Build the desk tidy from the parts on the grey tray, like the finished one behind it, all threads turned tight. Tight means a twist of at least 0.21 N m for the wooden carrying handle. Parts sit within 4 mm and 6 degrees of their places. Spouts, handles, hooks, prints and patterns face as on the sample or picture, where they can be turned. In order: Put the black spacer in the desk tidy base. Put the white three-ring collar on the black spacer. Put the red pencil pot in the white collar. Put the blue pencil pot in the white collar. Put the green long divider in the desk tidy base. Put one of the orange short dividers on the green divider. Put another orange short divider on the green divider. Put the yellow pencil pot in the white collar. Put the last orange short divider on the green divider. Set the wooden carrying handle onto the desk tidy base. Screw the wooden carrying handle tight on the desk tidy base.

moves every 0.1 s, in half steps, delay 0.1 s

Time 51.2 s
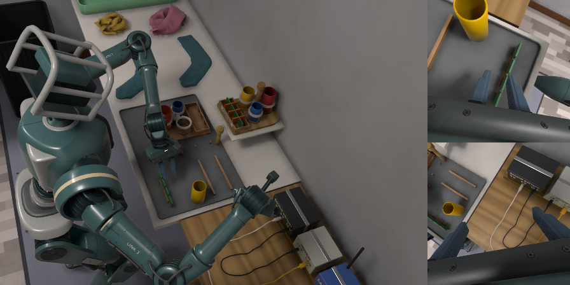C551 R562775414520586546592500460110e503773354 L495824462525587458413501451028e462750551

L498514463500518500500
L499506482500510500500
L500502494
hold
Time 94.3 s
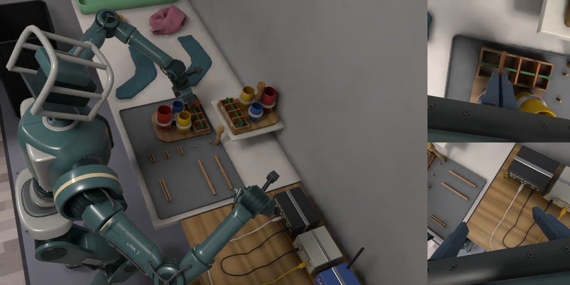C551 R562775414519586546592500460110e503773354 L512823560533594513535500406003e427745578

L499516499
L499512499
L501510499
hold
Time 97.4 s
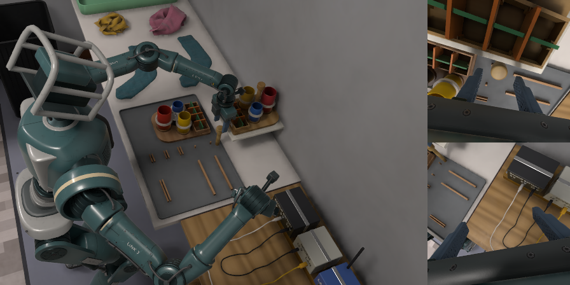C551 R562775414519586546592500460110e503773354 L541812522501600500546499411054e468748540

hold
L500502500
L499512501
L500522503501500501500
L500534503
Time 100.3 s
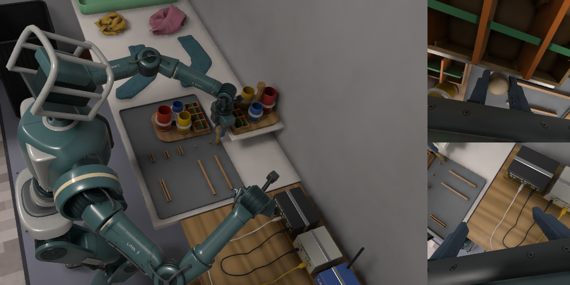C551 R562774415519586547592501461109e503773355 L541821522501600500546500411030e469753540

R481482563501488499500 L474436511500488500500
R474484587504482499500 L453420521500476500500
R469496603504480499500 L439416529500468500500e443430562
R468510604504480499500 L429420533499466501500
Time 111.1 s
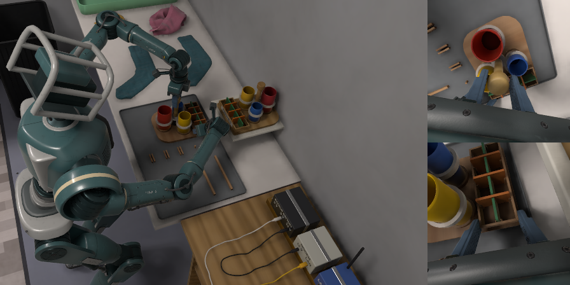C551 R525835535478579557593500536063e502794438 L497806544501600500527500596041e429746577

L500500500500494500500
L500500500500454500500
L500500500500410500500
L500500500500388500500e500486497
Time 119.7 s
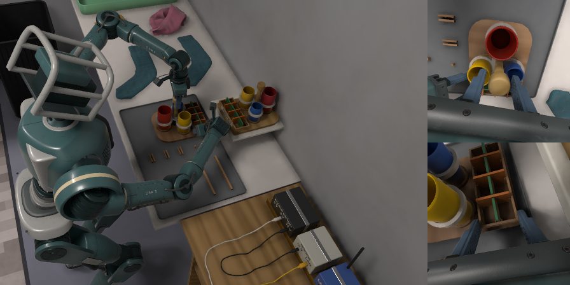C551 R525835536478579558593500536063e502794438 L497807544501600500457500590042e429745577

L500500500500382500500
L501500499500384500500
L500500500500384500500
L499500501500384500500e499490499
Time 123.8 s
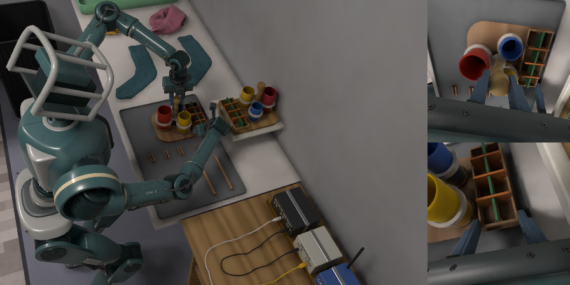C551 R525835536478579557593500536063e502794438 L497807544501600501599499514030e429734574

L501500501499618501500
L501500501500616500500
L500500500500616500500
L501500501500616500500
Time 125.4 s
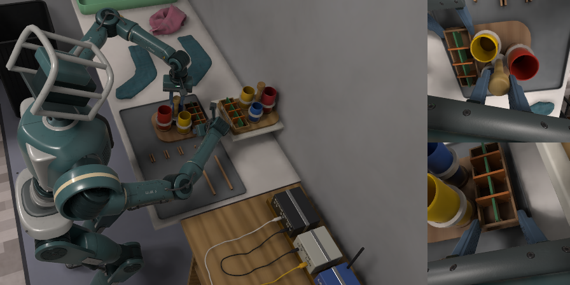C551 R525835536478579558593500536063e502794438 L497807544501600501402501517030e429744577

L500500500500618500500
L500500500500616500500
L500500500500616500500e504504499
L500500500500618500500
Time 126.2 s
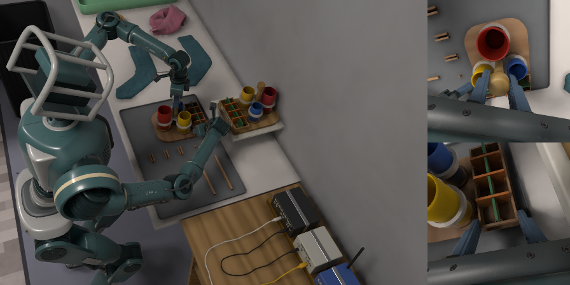C551 R525835536478579558593500536063e502794437 L497807544501600500516500599030e429747578

hold
hold
L500500500500500500511
hold
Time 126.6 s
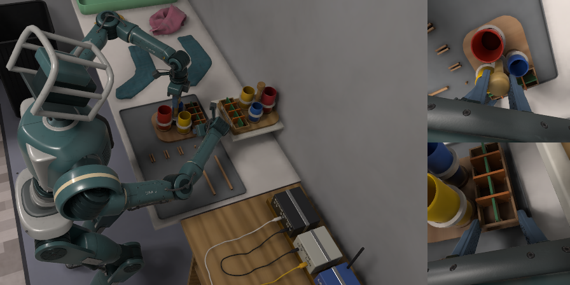C551 R525835536478579558593500536063e502794438 L497807544501600500528499596030e429746577

hold
hold
L500500500500492500500
L500500500500454500500
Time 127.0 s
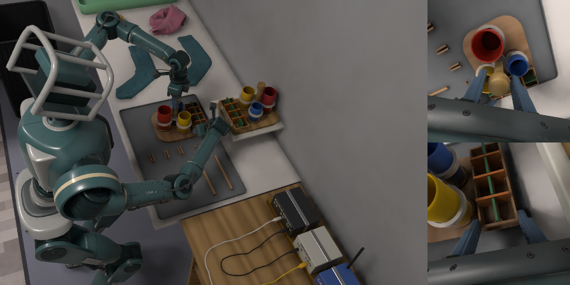C551 R525835536478579558593500536063e502794438 L497807544501600500527499596041e429746577

L500500500500410500500
L500500500500388500500e503492497
L500500500500384500500
L500500500500384500500
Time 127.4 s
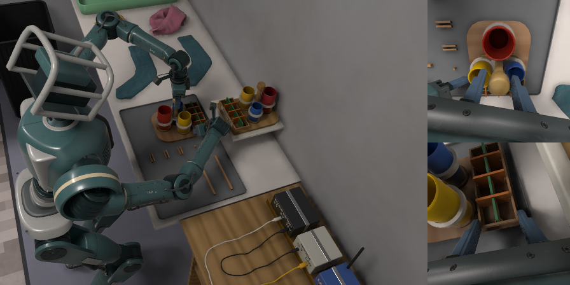C551 R525835536478579558593500536063e502794438 L497807544501600500476500597041e429745577

L500502500500382500500
L500500500500382500500e500488497
L500500500500384500500
L500498500500384500500
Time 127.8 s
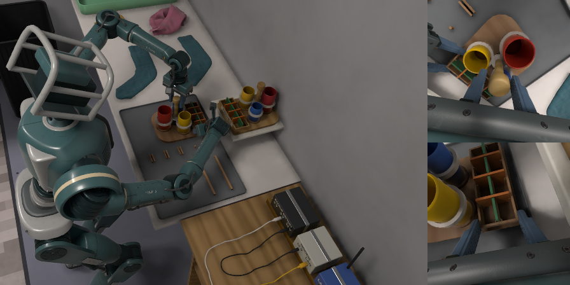C551 R525835536478579558593500536063e502794438 L497807544501600500412501547041e429744577

L500500500500382500500
L500500500500382500500e500488497
L500500500500384500500
L500500500501384499500
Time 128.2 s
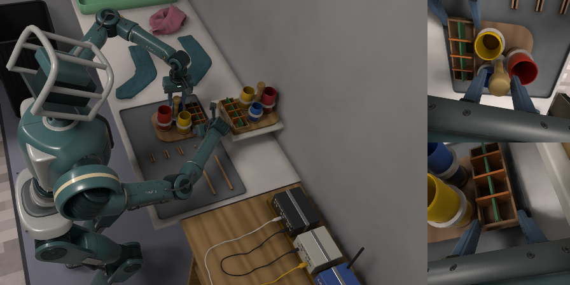C551 R525835536478579558593500536063e502794438 L497807544501600500410501456041e429741576

L500500500501384501500
L500500500500382500500e501488496
L500500500500382500500
L500500500501384499500
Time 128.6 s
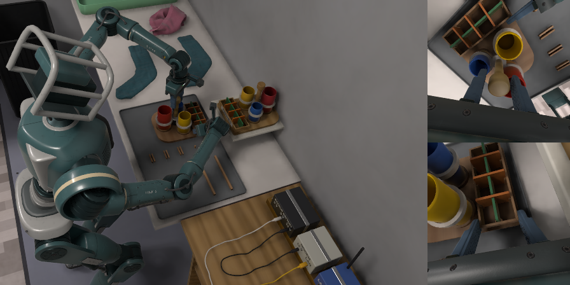C551 R525835536478579558593500536063e502794438 L497807544501600500462501407041e429740576

L500500500500384500500
L500500500500384500500e501486496
L500500500500382500500
L500500500500382500500
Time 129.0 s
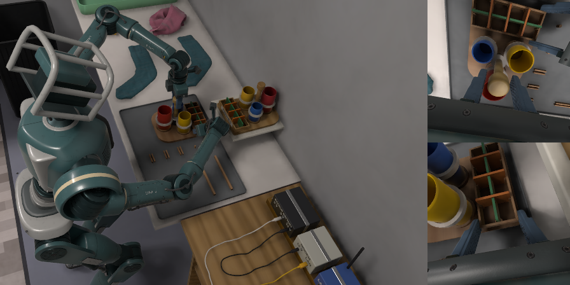C551 R525835536478579558593500536063e502794438 L497807544501600500553500415041e429737575

L500500500500384500500
L500500500500384500500
L500500500500384500500e503482492
L500500500501382501500
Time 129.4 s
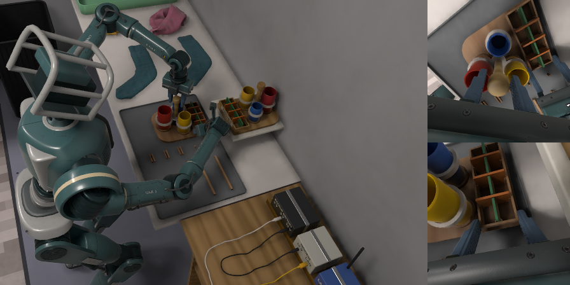C551 R525835536478579558593500536063e502794438 L497807544501600500596499472041e429736575

L500498500501382501500
L500500500500384500500
L500500500500392500500
L500500500500430500500
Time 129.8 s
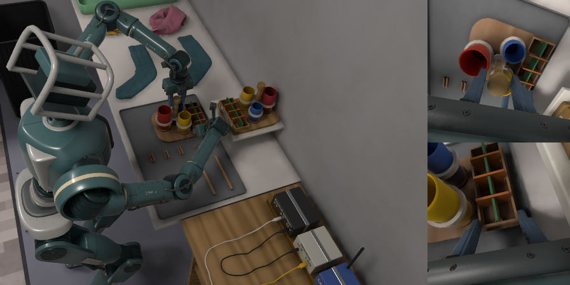C551 R525835536478579558593500536063e502794438 L497807544501600501585499553041e430733573

L500500500500472500500
hold
L500500500500500500496
hold
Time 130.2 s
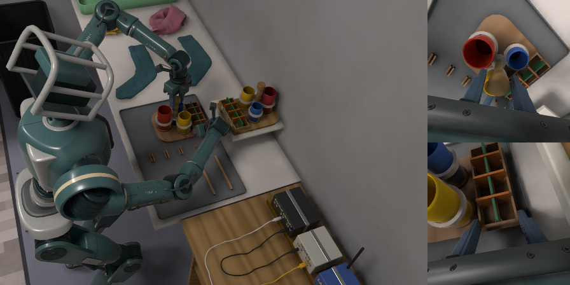C551 R525835536478579558593500536063e502794438 L497807544501600500564499576041e430732573

L500500500500500500496
L500500500500500500496
L500500500500500500496
L500500500500500500496
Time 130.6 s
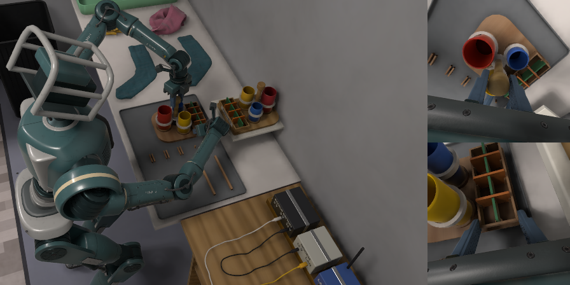C551 R525835536478579558593500536063e502794438 L497807544501600500564499577033e430732573

L500500500500500500496
hold
L500500500500508500496
L500500500500548500500
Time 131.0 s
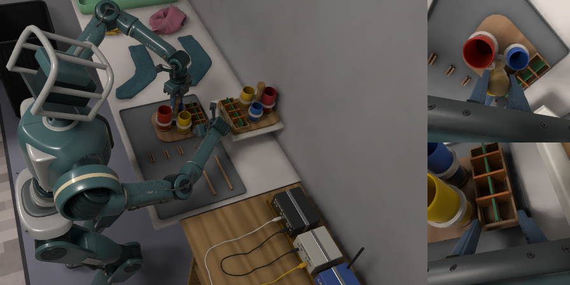C551 R525835536478579558593500536063e502794438 L497807544501600500566499575030e430732573

L500500500500590500500e500506503
L500500500500612500500
L500500500500616500500
L500500500500616500500
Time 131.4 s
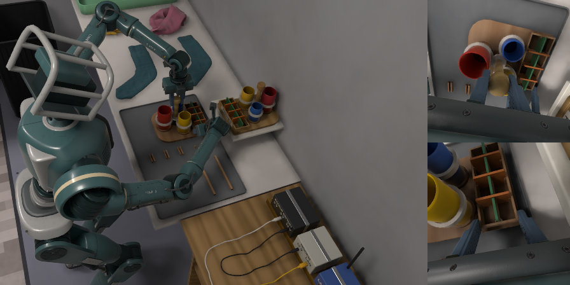C551 R525835536478579558593500536063e502794438 L497807544501600501599499514030e430734574

L500500500500616500500
L500500500500616500500e500508503
L500500500500618500500
L500500500499618501500
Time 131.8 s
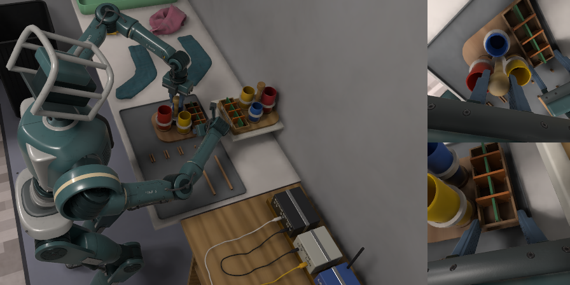C551 R525835536478579558593500536063e502794438 L497807544501600501577500436030e429737575

L500500500499618501500
L500500500500616500500e501508501
L500500500500616500500
L500500500500618500500
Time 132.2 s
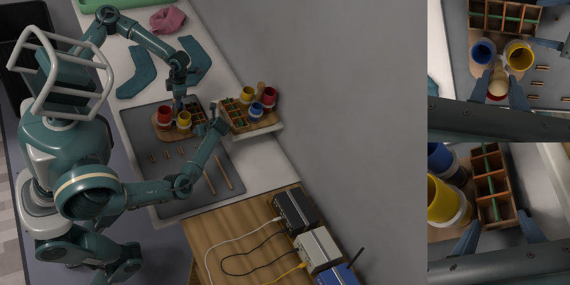C551 R525835536478579558593500536063e502794438 L497807544501600501504501400030e429739576

L500500500500618500500
L500500500499618501500e501508501
L500500500499616501500
L500500500499616501500
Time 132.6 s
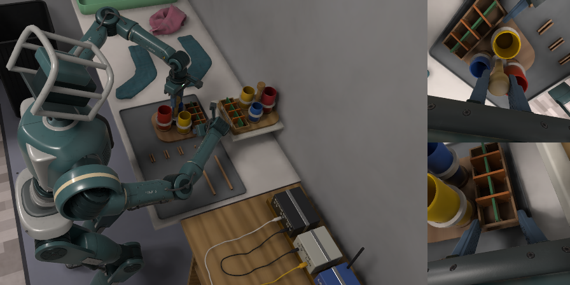C551 R525835536478579558593500536063e502794438 L497807544501600501428501431030e429742576

L500502500499616501500e503506500
L500502500499618501500
L500502500499618501500
L500502500499618501500
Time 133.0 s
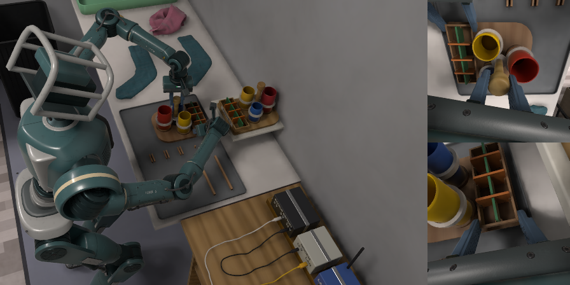C551 R525835536478579558593500536063e502794438 L497807544502600501400502497030e429743577

L500502500499616501500e503504500
L500502500500616503500
L500502500501618501500
L500502500500618500500
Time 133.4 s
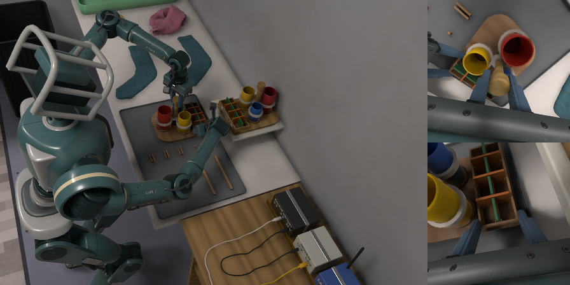C551 R525835536478579558593500536063e502794438 L497807544501600500430501572030e429744577

L500502500500610500500e500502500
L500502500501570501500
L500502500501528501500
hold
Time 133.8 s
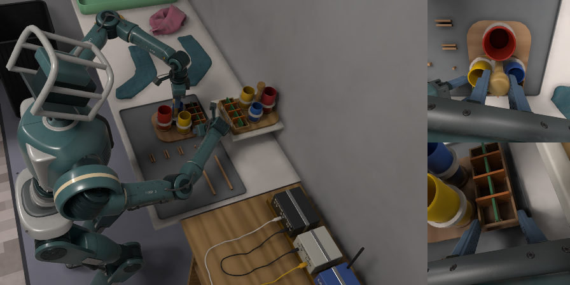C551 R525835536478579558593500536063e502794438 L497807544501600500486500599030e429745577

L500500500500500500500
hold
L500500500500504500490
L500502500500522500500
L500502500500544500500
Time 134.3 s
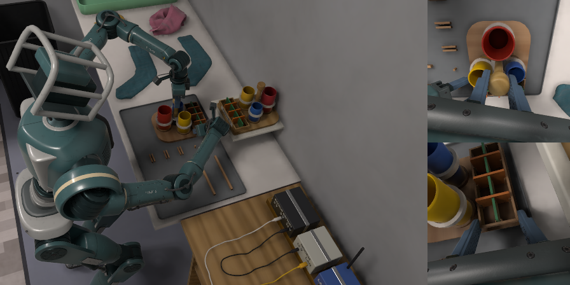C551 R525835536478579558593500536063e502794438 L497807544501600500489500599030e429745577

L500502500500556500500
L500502500500554500500
L500502500500536500500
hold
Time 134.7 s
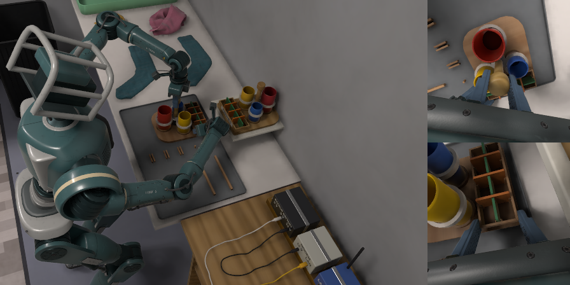C551 R525835536478579558593500536063e502794438 L497807544501600500527499596030e429746578

hold
hold
L500502500500500500512
hold
hold
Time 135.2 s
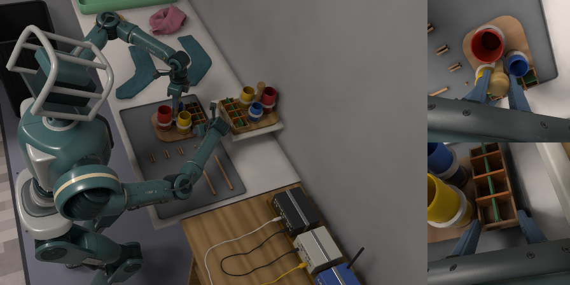C551 R525835536478579558593500536063e502794438 L497808544501600500528499596038e429747578

L500498500500498500500
L500498500500474500500
L501498501500430500500
L501500501500396500500e503492497
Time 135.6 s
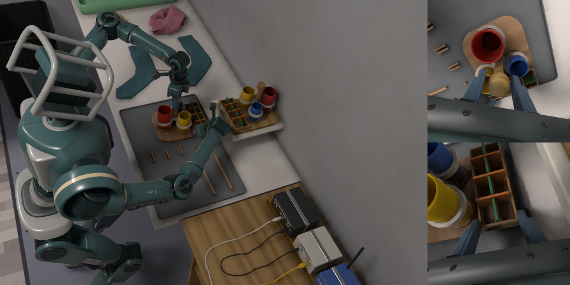C551 R525835536478579558593500536063e502794438 L497808544501600500522499598042e429747578

L500500500500384500500
L499500499500384500500
L500500500500384500500e499490499
L500500500500382500500
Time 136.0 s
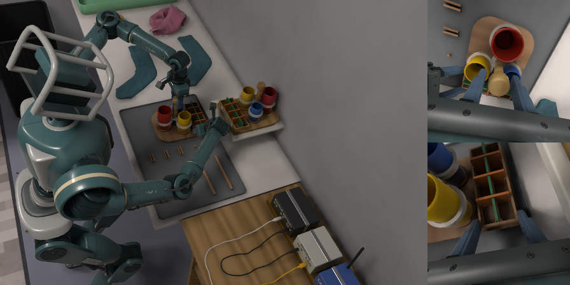C551 R525835536478579558593500536063e502794438 L497808544501600500447500585042e429745577

L500500500501382499500
L500500500500384500500
L500500500500384500500e500490497
L500500500500382500500
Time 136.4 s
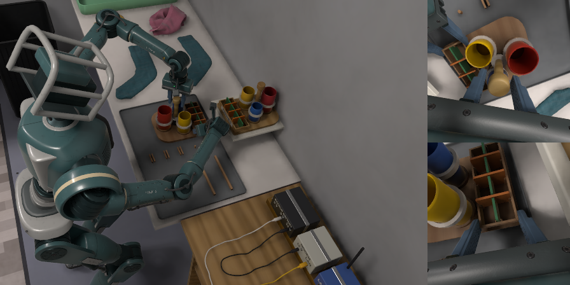C551 R525835536478579558593500536063e502794438 L497808544501600500400501507042e429743577

L500500500500384500500
L500500500500384500500
L500500500500382500500e501486496
L500500500500382500500
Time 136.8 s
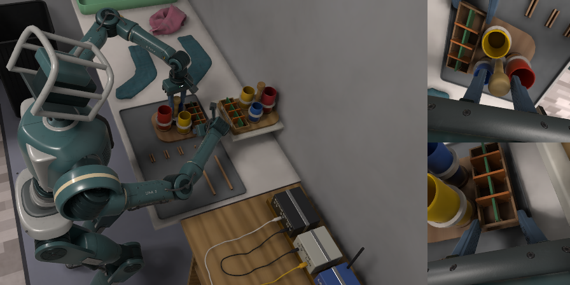C551 R525835536478579558593500536063e502794437 L497808544501600500421501439042e429742577

L500500500500384500500
L500500500500408500500
L500500500501452501500
hold
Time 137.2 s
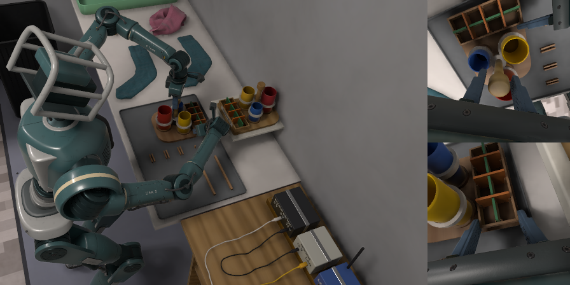C551 R525835536478579557593500536063e502794437 L497808544501600500487500401042e429740576

hold
L500500500501502499496
hold
L500500500500500500496
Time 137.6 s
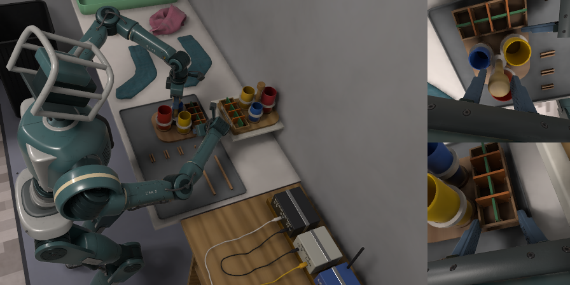C551 R525835536478579557593500536063e502794437 L497808544501600501493501400039e429740576

L500500500500500500496
L500500500500500500496
L500500500500500500496
L500500500500500500496
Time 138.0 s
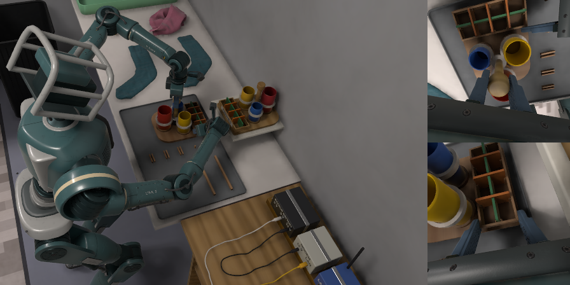C551 R525835536478579557593500536063e502794438 L497808544501600501493501400031e429740576

hold
L500500500500500500496
hold
L500500500500524500500
L500500500499570501500
L500500500499604501500e497504503
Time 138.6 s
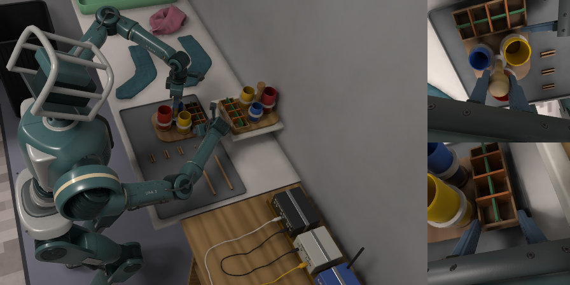C551 R525835536478579557593500536063e502794438 L497808544501600501481501402030e429741576

L500500500499614501500
L500500500499616501500
L500500500499618501500
L500500500499618501500e497506503
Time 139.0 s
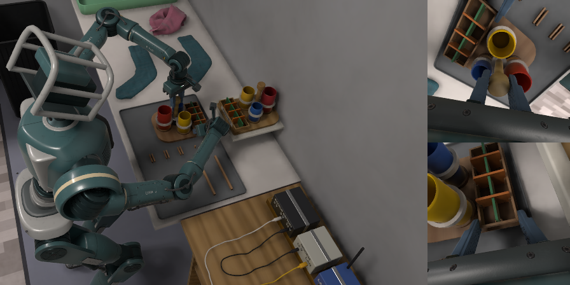C551 R525835536478579557593500536063e502794438 L497808544501600501415502447030e429743577

L500500500499616501500
L500500500499616501500
L501500501499618501500e501508501
L501500501500618503500
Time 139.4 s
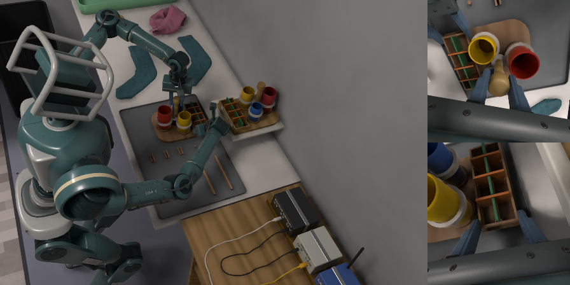C551 R525835536478579558593500536063e502794438 L497808544502600501404502528030e429744577

L501500501501616501500
L501500501500616500500e504504499
L501500501500618500500
L503500500500594500500
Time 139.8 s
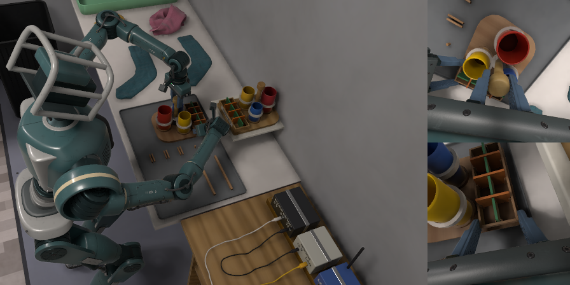C551 R525835536478579558593500536063e502794438 L497808544501600500456500590030e429745577

L501500499500550500500
L499500499
hold
hold
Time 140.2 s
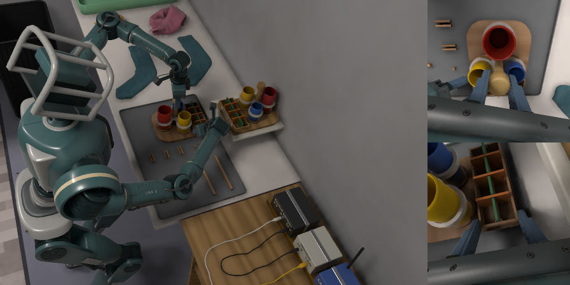C551 R525835536478579558593500536063e502794437 L497808544501600500486500599030e429746577

L499500499500518500490
L499500499500536500500
L500500500500544500500
L500500500500544500500
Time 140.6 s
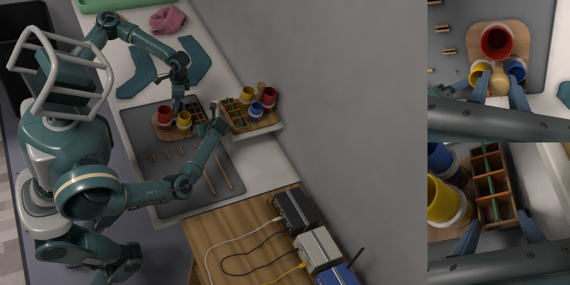C551 R525835536478579558593500536063e502794437 L497808544501600500497500600030e429746577

L500500500500530500500
hold
hold
R500500500500500500513 L503500500500506500530
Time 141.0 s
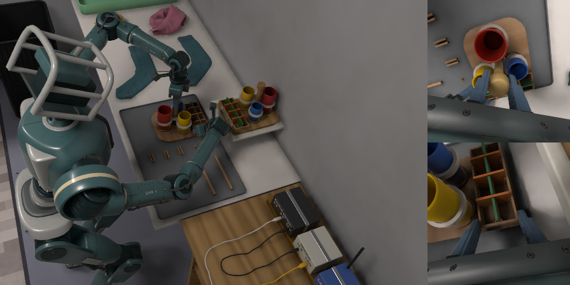C551 R525835536478579558593500535063e502794437 L497808544501600500515500599030e429747578

hold
hold
hold
L500500500500500500500
